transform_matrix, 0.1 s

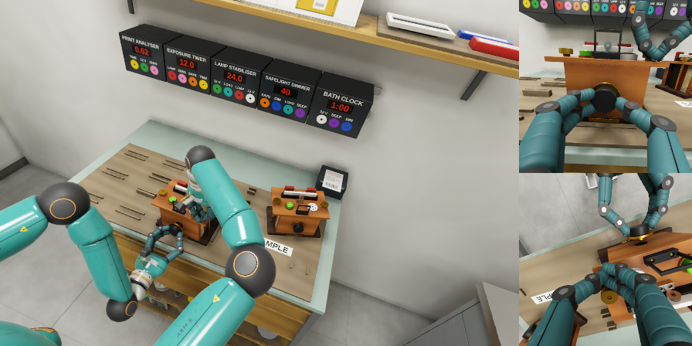R 574 -131 146, 1 0 -100, 26 97 0, 0, tips 0 -4 144, 12 3 146, -12 4 146. L 526 -53 73, 100 3 0, 3 -100 0, 26, tips 0 21 145, 12 -22 146, -12 -21 146. Base. Camera 130 -387 823, 72 17 -68, 34 -93 13
right matrix: -0.966 0.260 0.010 0.574 0.260 0.966 0.002 -0.131 -0.009 0.005 -1.000 0.146; gripper: 0.000; thumb: 0.000 -0.004 0.144; index: 0.012 0.003 0.146; middle: -0.012 0.004 0.146
left matrix: -0.005 0.028 1.000 0.526 -0.004 -1.000 0.028 -0.053 1.000 -0.004 0.005 0.073; gripper: 0.026; thumb: 0.000 0.021 0.145; index: 0.012 -0.022 0.146; middle: -0.012 -0.021 0.146
base: 0.000 0.000 0.000

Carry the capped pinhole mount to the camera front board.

right matrix: -0.966 0.257 0.004 0.574 0.257 0.966 -0.001 -0.131 -0.004 0.000 -1.000 0.135; thumb: 0.000 0.003 0.142; index: 0.012 -0.003 0.144; middle: -0.012 0.001 0.144
left matrix: -0.004 0.054 0.999 0.529 -0.004 -0.999 0.054 -0.054 1.000 -0.004 0.005 0.073; gripper: 0.011; thumb: 0.000 -0.002 0.134; index: 0.012 0.000 0.138; middle: -0.012 -0.002 0.139
